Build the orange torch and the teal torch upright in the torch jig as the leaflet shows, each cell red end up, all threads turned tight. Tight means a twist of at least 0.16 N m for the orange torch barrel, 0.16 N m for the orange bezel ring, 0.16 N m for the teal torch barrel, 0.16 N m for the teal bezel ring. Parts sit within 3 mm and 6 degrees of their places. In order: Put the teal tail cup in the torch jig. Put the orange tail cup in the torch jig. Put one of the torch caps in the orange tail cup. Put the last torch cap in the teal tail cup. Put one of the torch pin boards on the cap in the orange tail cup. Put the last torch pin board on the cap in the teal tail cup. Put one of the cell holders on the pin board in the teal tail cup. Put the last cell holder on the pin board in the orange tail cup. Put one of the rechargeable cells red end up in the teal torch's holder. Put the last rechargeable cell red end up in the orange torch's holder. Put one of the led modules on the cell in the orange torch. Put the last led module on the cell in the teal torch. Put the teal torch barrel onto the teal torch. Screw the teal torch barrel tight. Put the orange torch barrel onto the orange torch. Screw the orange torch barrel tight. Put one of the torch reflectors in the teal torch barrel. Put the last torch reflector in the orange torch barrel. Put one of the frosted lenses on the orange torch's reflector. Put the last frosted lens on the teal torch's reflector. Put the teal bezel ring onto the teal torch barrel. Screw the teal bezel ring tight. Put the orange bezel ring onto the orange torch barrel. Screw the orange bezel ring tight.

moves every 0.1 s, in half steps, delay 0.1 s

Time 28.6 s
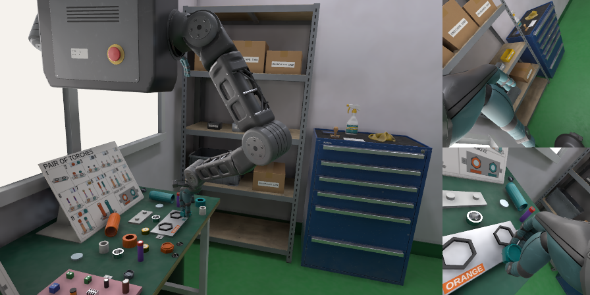C513 R468628520500600501453499588035t515521624i523572625m506572625r490540560e535537441 L446493632500600500424500435096t515512623i521394624m504394625r487393622e396503557

R452504542498442499500t501514497r500501497e520498612
R466520530499460502500e505500585
R483520514499480502500
R494508507r500501499
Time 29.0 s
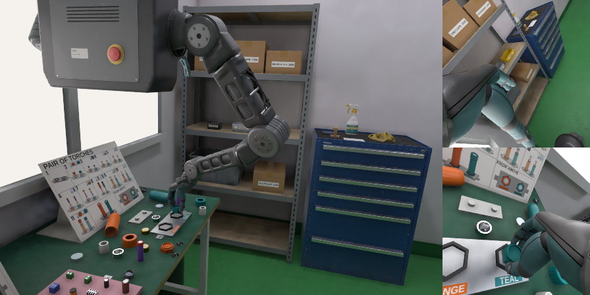C513 R461630526500600500429500571035t515521624i524571625m506572625r490541557e538537456 L446493632500600500424500435096t515512623i521394624m504394625r487393622e396503557

hold
hold
hold
R500504500
R501508498
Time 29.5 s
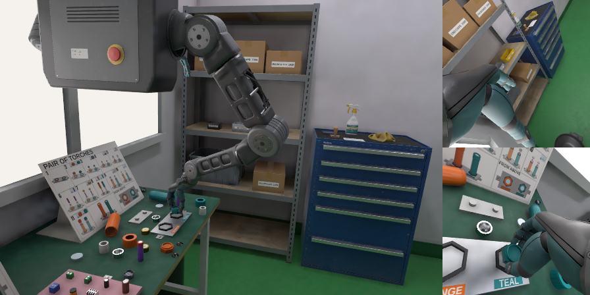C513 R461630527500600500428500570035t515521624i524571625m506572625r490542556e537538459 L446493632500600500424500436096t515512623i521394624m504394625r487393622e396503557

R501510498
R501510498
R500510500
R500510500
